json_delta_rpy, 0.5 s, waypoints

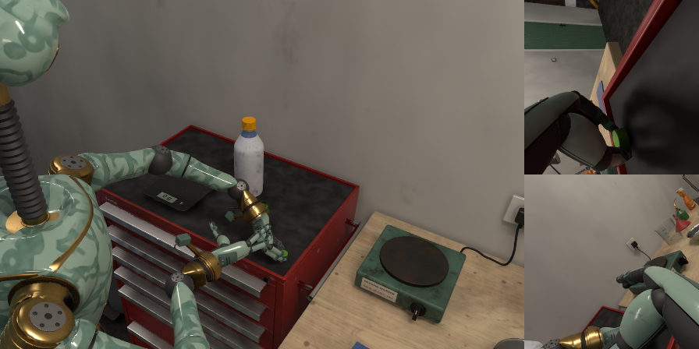R 413 134 178, 30 96 0, 96 -30 -1, 81, tips 13 -23 96, 17 101 99, 3 102 98. L 530 186 15, 66 -9 -74, 13 99 0, 11, tips 13 -22 104, 13 -54 105, 5 -37 56. Camera 287 -627 867, 18 79 -58, 98 -21 2

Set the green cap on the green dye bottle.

{"right": {"position": {"x": -1.0, "y": 0.6, "z": 0.4}, "rotation": {"roll": -0.1, "pitch": 0.0, "yaw": 0.0}, "thumb": {"thumb_x": 0.1, "thumb_y": -0.5, "thumb_z": -0.3}, "index": {"index_x": 0.1, "index_y": 2.2, "index_z": -2.6}, "middle": {"middle_x": 0.1, "middle_y": 0.1, "middle_z": 0.3}}, "left": {"position": {"x": -4.7, "y": 26.0, "z": 42.8}, "rotation": {"roll": -0.2, "pitch": -0.1, "yaw": 25.3}, "grip": 0.00, "thumb": {"thumb_x": 0.1, "thumb_y": -6.0, "thumb_z": -2.0}, "index": {"index_x": 1.0, "index_y": 7.0, "index_z": -2.0}, "middle": {"middle_x": -0.1, "middle_y": 0.0, "middle_z": -0.1}}}
